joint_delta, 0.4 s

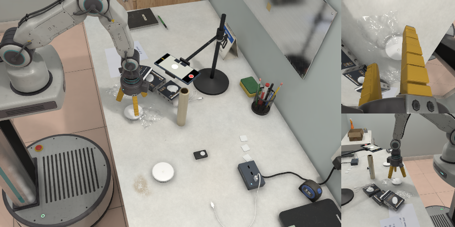R joints 14 50 117 13 47, 424 -87 64, 0 0 -100, -87 -49 0, 94. Torso joints 530. Camera 273 -980 1123, 21 59 -78, 96 -28 4

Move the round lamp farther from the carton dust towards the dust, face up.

R502547489466499499
